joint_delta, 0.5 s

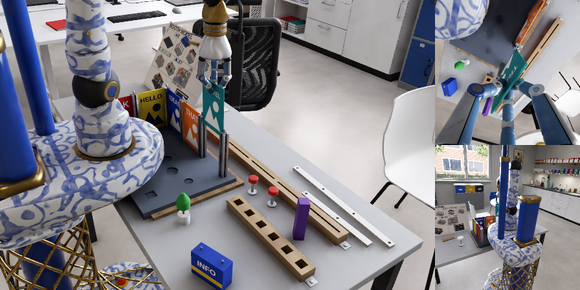R joints -25 -5 -34 125 -5 60 -5, 362 -61 286, -1 -2 -100, 100 -1 -1, 0, tips 0 -10 147, 6 4 145, -5 4 146. Torso joints 575. Base. Camera -171 -903 735, 46 71 -54, 84 -53 2

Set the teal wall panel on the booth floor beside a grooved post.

R504522496521512461488523t500527482i482481484m520479480 B500500500
